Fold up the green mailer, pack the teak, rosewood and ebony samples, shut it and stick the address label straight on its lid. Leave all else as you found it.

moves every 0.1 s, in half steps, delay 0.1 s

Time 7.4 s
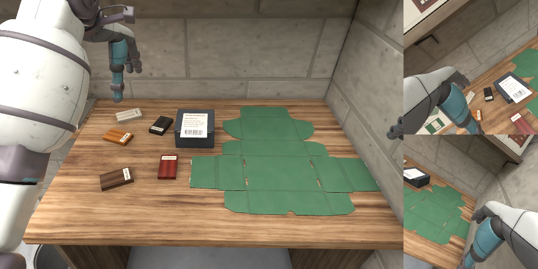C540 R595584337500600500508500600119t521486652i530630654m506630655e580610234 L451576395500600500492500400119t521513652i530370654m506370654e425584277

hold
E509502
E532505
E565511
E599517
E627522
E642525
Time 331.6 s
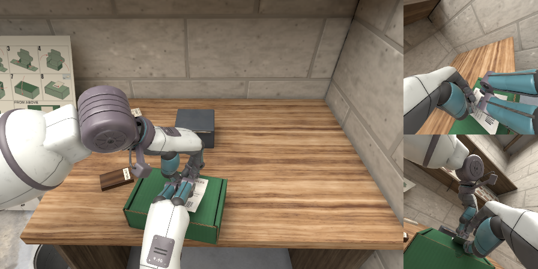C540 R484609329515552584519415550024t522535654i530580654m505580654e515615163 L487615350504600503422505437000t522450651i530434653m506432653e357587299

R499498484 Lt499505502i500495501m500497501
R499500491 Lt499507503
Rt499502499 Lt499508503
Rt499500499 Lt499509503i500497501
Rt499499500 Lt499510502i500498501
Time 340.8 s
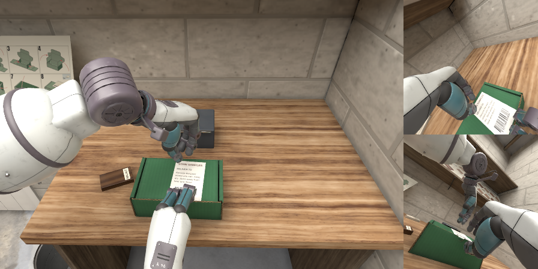C540 R486613328515553584519415550028t521533653i530582654m506582654e516615162 L485606362503600504439505421009t521457653i530428654m506427654e363586302

R544474484499492498500m500502500 L494526487500476500500
R558482494498492497500t500497500i500503500m500503500 L494534487500474500500
R562486501498492497500t500499500i500502500m500501500 L497536492500478500500e508518479
R563488502498492497500t500496500i500505500m500504500 L496536498501488502500
R563486502498490497500t501499500i500501500m500501500e585470500 L497534499
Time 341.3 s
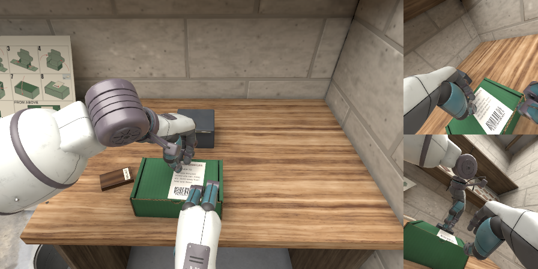C540 R499608326510554584513416552035t521530653i530586654m506586654e532610159 L484613360503600505454506411009t521457653i530428654m506427654e365591297

R565490501498490497500t501496500i500504500m500504500e585466500 L499524498
R563490502498490497500t500498500i500501500m500501500e581464501 L502512499
R564488504498492497500t500495500i500504500m500505500e575462499 L512496500
R564488504498492497500t500498500i500501500m500501500e574460500 L522480498
R566486503498492497500t500496500i500504500m500504500 L543478496t501502501
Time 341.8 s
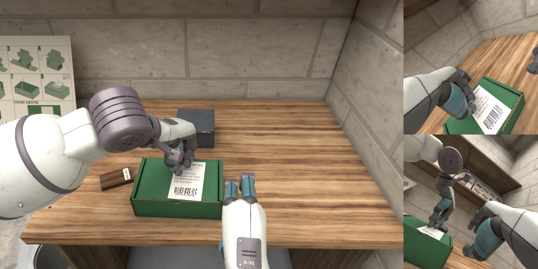C540 R516605327505555583506417555045t521525653i530590654m506591654e553600159 L486613359502600505454505411009t521456653i530428654m506427654e367591297

R560488502498492497500t500494500i500506500m500506500 L554492496t500501500
R538492500 L540516496
R514498500499498498500 L514530500
L498524501
R496500500 L494510499
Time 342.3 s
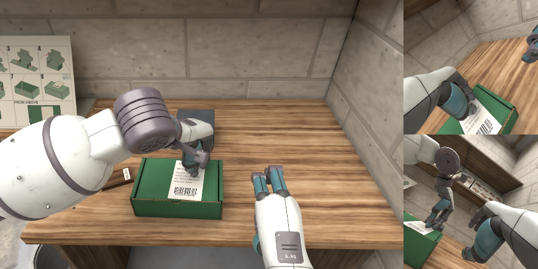C540 R524603327503556583502417556056t521520653i530596654m506597654e562594159 L493615359502600505454505411009t522457653i530428654m506427654e374593298

L491496494
L487480487
L477478472
L469492458e464502485
L476518466e469506482
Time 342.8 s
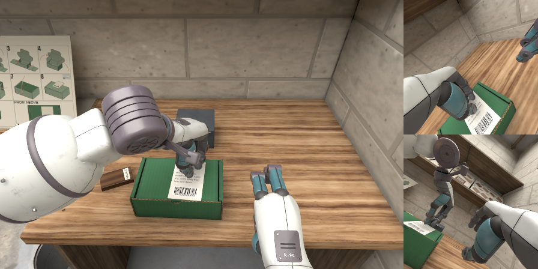C540 R524603327503556583502417556056t521520653i530596654m506597654e562594159 L489612353502600505454506411009t522457653i530428654m506427654e369593296

L490530488
L500526500
L503510501
L505494492
L510478482t501499500
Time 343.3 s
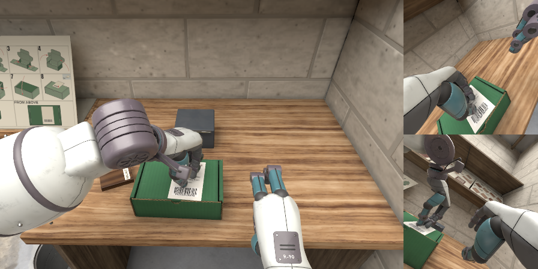C540 R524604327503556583502417556056t521520653i530596654m506597654e562594159 L488615351502600505454505411009t521457653i530428654m506427654e368594294

L518478465
L525492453
L519520462
L508530486
L500524500
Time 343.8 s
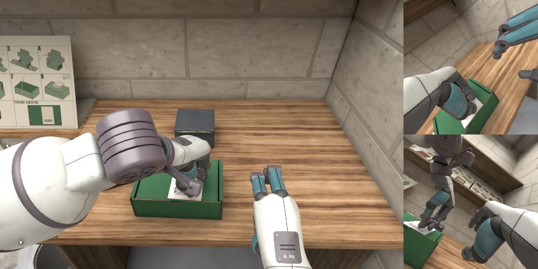C540 R524603327503556583502417556056t521520653i530596654m506597654e562594159 L492615343502600505454506411009t522456653i530428654m506427654e371597291

L497506502t500501500
L489490502e490492506
L479476504e480488510
L458476505e463486505
L446496504e448492493
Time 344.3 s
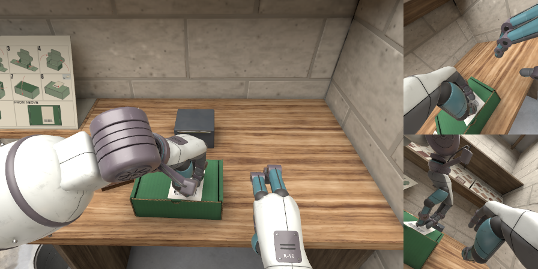C540 R524603327503556583502417556056t521520653i530596654m506597654e562594159 L487612344502600505454506411009t522457653i530428654m506427654e367595292

L459516502e458498486
L484530501e481504486
L500526500
L503508501
L497480502
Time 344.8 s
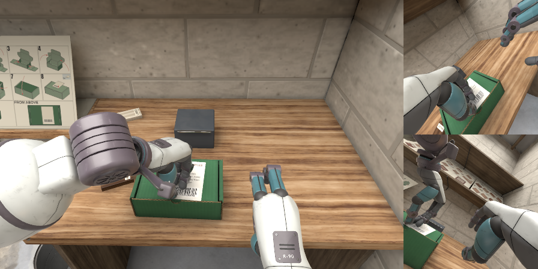C540 R524603327503556583502417556056t521520653i530596654m506597654e562594159 L482615344502600505454505411009t521457653i530428654m506427654e361595290

L490452504t501501501i500498500m500498500
L480436506
L470446505502500499500t500502500i500498500m500498500
L465464505502502499500t500503500i500497500m500497500
L465478508502502499500t500501500i500499500m500499500e463482505
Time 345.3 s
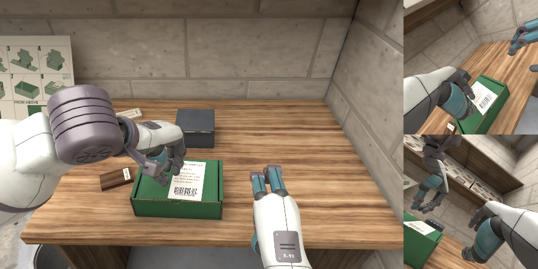C540 R524603327503556583502417556056t521520653i530596654m506597654e562594159 L477603345503600506454507411014t521459653i530425654m506425654e357592293

L466486510502502499500t500504500i500496500m500496500
L465488513503502498500t500501500i500499500m500499500
L467488512503502498500t500505500i500496500m500496500
L464486511503502498500t500501500i500499500m500499500
L465488508502504499500t500504500i500496500m500496500
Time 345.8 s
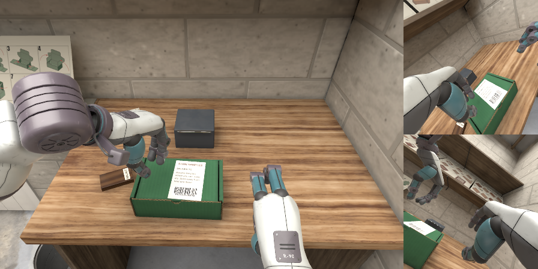C540 R524603327503556583502417556056t521520653i530596654m506597654e562594159 L468599348505599509452510413022t521464653i530421654m506421654e347588292

L464488511502504499500t500501500i500499500m500499500
L464488511503502498500t500504500i500496500m500496500
L466488510503502498500t500501500i500499500m500499500
L466488510t500504500i500496500m500496500
L465486513503502498500t500501500i500499500m500499500
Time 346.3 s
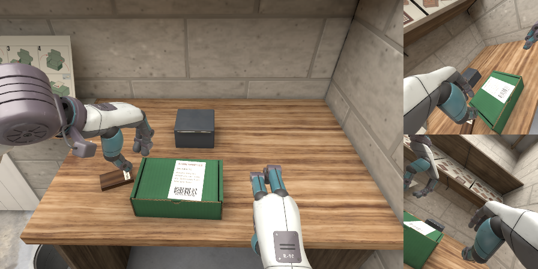C540 R524603327503556583502417556056t521520653i530596654m506597654e562594159 L459596351506599511450513414029t521467653i530417654m506417654e338584290

L464488511t500504500i500496500m500496500
L463488509503502498500t500501500i500499500m500499500
L466488510503504498500t500504500i500496500m500496500e457472492
L466488510t501501500i500499500m500499500
L464486511502502499500t501504500i500496500m500496500
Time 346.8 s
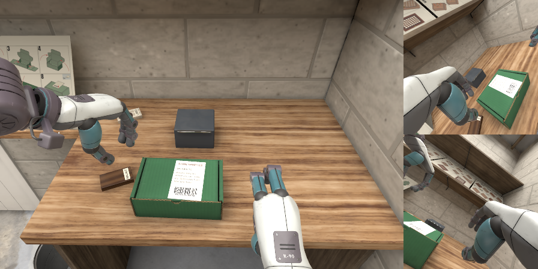C540 R524603327503556583502417556056t521520653i530596654m506597654e562594159 L450593353508599514449516416037t521471653i530413654m506413655e327578287

L468490509502502499500t500507500i500494500m500494500
L480494506t500510500i500491500m500491500
L492498503502500499500t500509500i500492500m500492500
hold
L500500500500500500500
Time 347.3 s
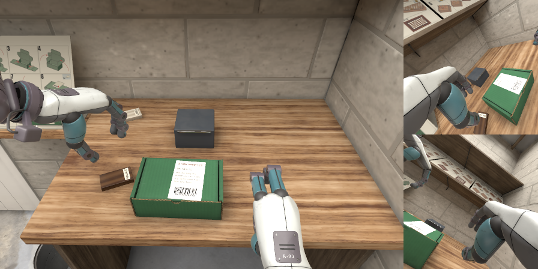C540 R524603327503556583502417556056t521520653i530596654m506597654e562594159 L445591355509598515448518416058t521481653i530403654m506403655e322575286

Li500499500m500499500
L500500500
hold
hold
hold
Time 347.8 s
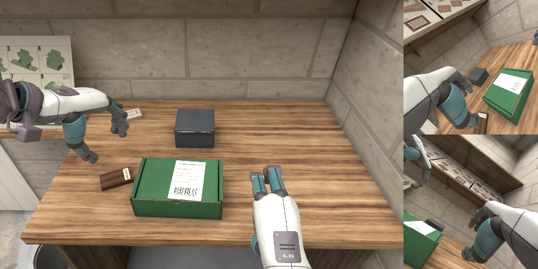C540 R524603327503556583502417556056t521520653i530596654m506597654e562594159 L445591355509598515448518416060t521482653i530402654m506402655e322575286

hold
hold
hold
hold
hold
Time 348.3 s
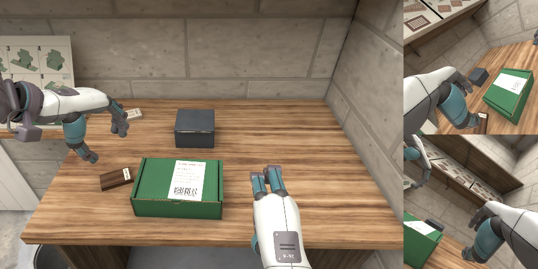C540 R524603327503556583502417556056t521520653i530596654m506597654e562594159 L445591355509598515448517416060t521482653i530402654m506402655e322575286

done
